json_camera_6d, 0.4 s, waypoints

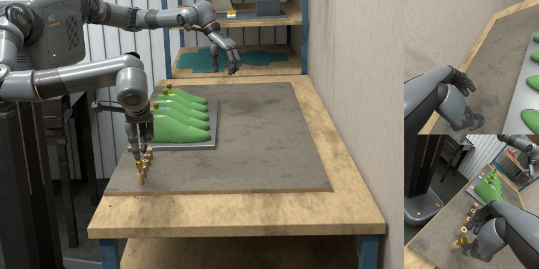R -166 43 1533, 5 94 33, 3 -33 94, 28, tips 16 24 124, 26 69 125, 6 69 124, -13 40 67. L 78 -231 2096, 4 95 32, -79 -17 60, 50, tips 17 -13 124, 27 -79 125, 6 -80 125, -13 -40 67. Base. Camera 634, -4 -95 -32
{"right": {"position": [-0.166, 0.043, 1.533], "rotation": [-0.998, 0.041, 0.046, 0.030, -0.331, 0.943], "gripper": 0.028, "thumb": [0.016, 0.024, 0.124], "index": [0.026, 0.069, 0.125], "middle": [0.006, 0.069, 0.124], "ring": [-0.013, 0.040, 0.067]}, "left": {"position": [0.078, -0.231, 2.096], "rotation": [-0.617, 0.274, -0.738, -0.786, -0.167, 0.595], "gripper": 0.050, "thumb": [0.017, -0.013, 0.124], "index": [0.027, -0.079, 0.125], "middle": [0.006, -0.080, 0.125], "ring": [-0.013, -0.040, 0.067]}, "base": [0.000, 0.000, 0.000]}

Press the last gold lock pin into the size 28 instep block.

{"right": {"position": [-0.164, 0.063, 1.540], "rotation": [-0.998, 0.041, 0.046, 0.030, -0.330, 0.944], "gripper": 0.027, "thumb": [0.016, 0.026, 0.124], "index": [0.026, 0.068, 0.125], "middle": [0.006, 0.069, 0.125], "ring": [-0.013, 0.040, 0.066]}, "left": {"position": [0.078, -0.231, 2.096], "rotation": [-0.617, 0.274, -0.738, -0.786, -0.167, 0.595], "gripper": 0.050, "thumb": [0.017, -0.013, 0.124], "index": [0.027, -0.080, 0.125], "middle": [0.006, -0.080, 0.125], "ring": [-0.013, -0.040, 0.066]}, "base": [0.000, 0.000, 0.000]}
